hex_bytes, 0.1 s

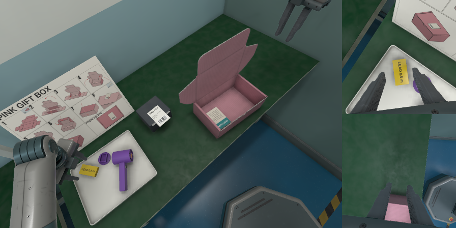R 377 440 555, 0 100 0, 56 0 -83, 35. L -432 609 119, -21 98 3, 17 1 99, 64. Base. Camera 1441, -10 87 48, 99 12 0

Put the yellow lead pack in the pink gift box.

800800800800800800B99800800800800800800808800800800
